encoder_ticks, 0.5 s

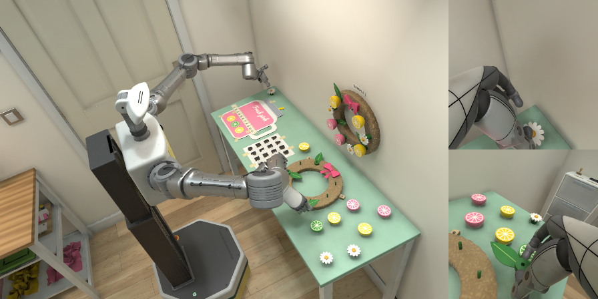R joints 95 71 -116 122 -130 80 -19, 534 -369 77, 31 5 -95, 28 -96 4, 8, tips 17 34 122, 18 68 124, 7 47 71, -11 45 64. L joints 76 61 -88 60 -124 56 -60, 815 481 90, 46 -11 -88, -24 -97 0, 21, tips 15 -24 122, 17 -77 123, 7 -47 80, -11 -43 71. Torso joints 669. Base. Camera 155 -1113 1301, 13 71 -70, 90 -37 -21
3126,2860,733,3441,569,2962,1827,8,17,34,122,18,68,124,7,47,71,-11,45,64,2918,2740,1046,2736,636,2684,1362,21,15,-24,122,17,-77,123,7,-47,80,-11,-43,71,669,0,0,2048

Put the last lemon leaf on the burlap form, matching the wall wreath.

3140,2883,702,3432,455,2789,1665,0,17,41,120,19,60,121,7,48,68,-11,47,61,2918,2740,1046,2736,636,2684,1362,21,15,-25,122,17,-77,123,7,-47,80,-11,-43,71,669,0,0,2048
